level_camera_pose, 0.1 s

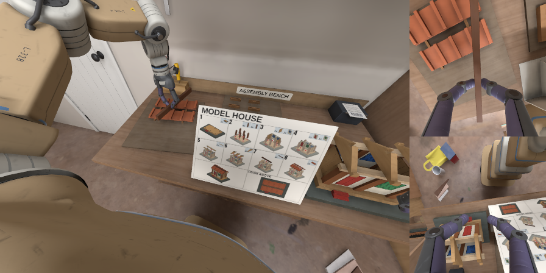R 384 263 47, 0 100 -1, -90 0 43, 34, tips 0 -25 146, 0 25 147. L -157 383 506, 1 100 2, 87 0 -49, 5, tips 0 12 145, 0 -10 146. Base. Head 25 50. Camera 551, 0 77 64, 100 0 0
R596566262500600499410500543034t500500500i500500500 L461596377501600502587500451005t500500500i500500500 B500500500 E500500

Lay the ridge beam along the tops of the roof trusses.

R596566262499600499410500543034 L461596377501600502587500451000t500475485i500536475 B504498483 E499500
